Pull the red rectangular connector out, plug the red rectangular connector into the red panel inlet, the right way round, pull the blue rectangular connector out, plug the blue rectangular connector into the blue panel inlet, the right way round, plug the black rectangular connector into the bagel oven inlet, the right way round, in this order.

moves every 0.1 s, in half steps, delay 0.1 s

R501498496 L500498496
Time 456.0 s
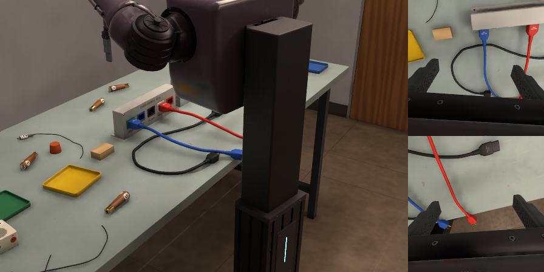C528 R521654681500600500569500572110e589557665 L441638647500600500569500572110e430557574

B500498500
B499492500
R501498498 B498485499
B497478499
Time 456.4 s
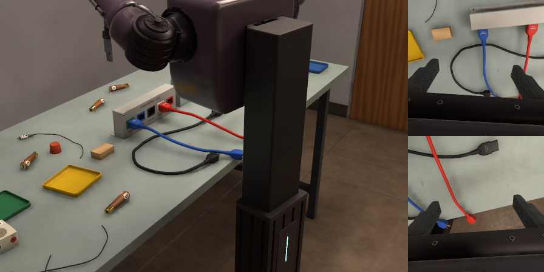C528 R522653682500600500569500572110e590557666 L442638648500600500569500572110e431557575

B496470499
B494464499
B494459498
B493454498
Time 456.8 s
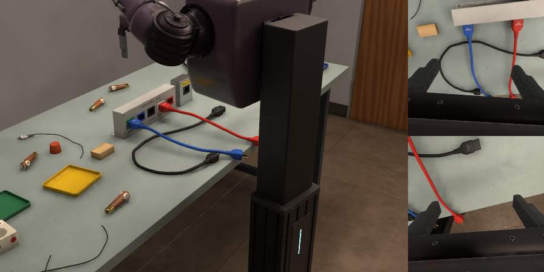C528 R534654691500600500570500572110e600557673 L454638657500600500569500572110e442557583

B493450499
B493448499
B493446498
B492445498
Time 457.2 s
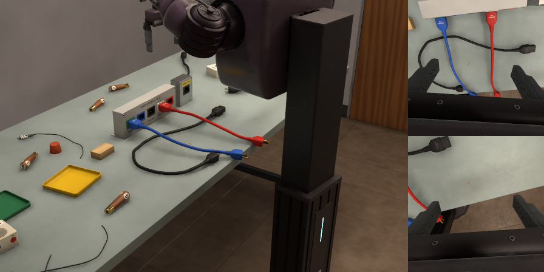C528 R553654705500600500570500572110e618557686 L473638672500600500570500572110e459557597

B492445498
B492446498
B493448498
B493452498
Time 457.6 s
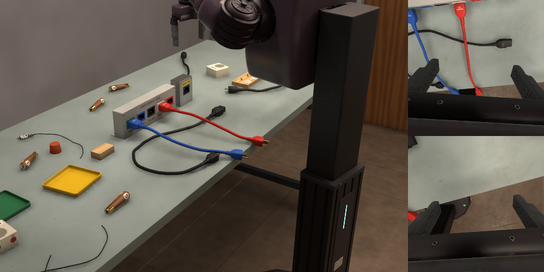C528 R573654720500600500570500571110e638557701 L493638688500600500570500571110e479557612

B494456498
L498500495 B494461499
B495467499
B496474499
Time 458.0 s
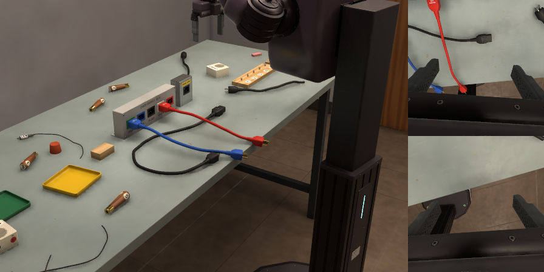C528 R589654732500600500571501571110e655557713 L509638700500600500571500571110e495557625

B497480499
B498487500
hold
hold
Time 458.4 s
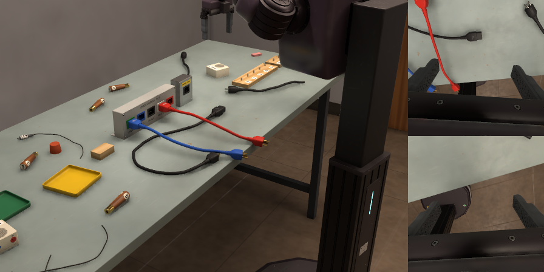C528 R596654736500600500571501571110e662557719 L516638705500600500571500571110e502557631

hold
hold
hold
hold
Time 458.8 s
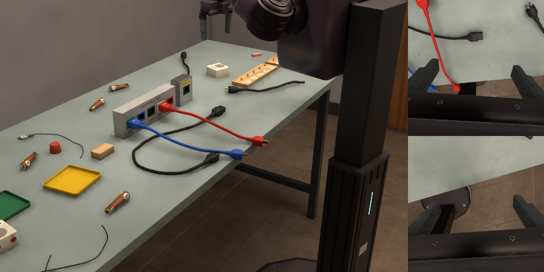C528 R595653736500600500571500571110e662557719 L514638704500600500571500571110e502557631

hold
hold
hold
R498496493496496505460 L493506491502500501460
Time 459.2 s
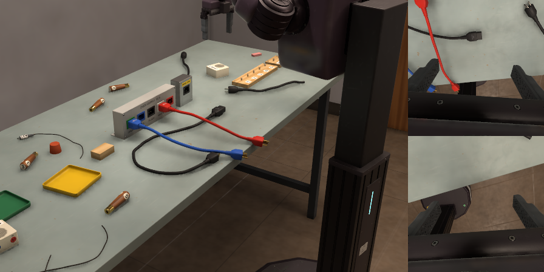C528 R596654736500600500571500571110e663557719 L515638704500600500571500571110e503557631

R499496491491490512460 L491514490504500501460e495500496
R500498489489488517460 L491518490504498501460e496498494
R499498487488486521500 L491518490503498503500e494500493
R493500484488482521500 L485522488503500503500e490506494
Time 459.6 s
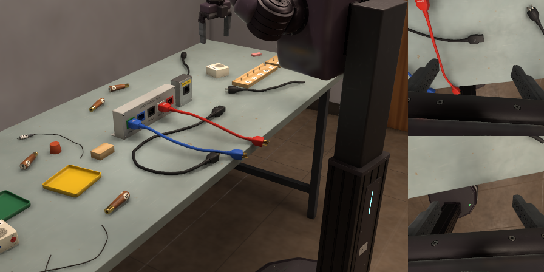C528 R595653735490599492565512575102e669562717 L513641703499600502570500571104e501556629

R488502482488482521460e524530494 L481524488505500504460
R484504481489482522462e516514491 L480526486506498502463
R481506477491480522500e514514492 L480526486506498502500
R479508477493480523500 L482524486505498504500e483520493
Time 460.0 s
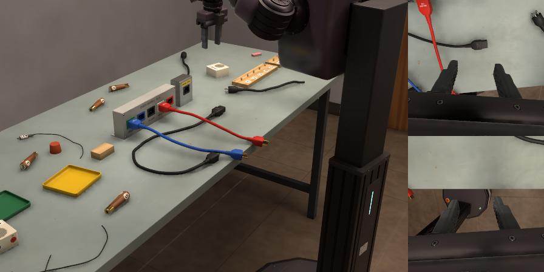C528 R592654732475595481549529582044e675570715 L509647701496600505570499572047e497558627

R476512478493480523500 L484522487505498504500e481522493
R471516476495478524500 L483524489505500504500e484518492
R467518474496478526500e503542508 L481526488505500504500e488514493
R463520475499478525500 L480526486505498504500
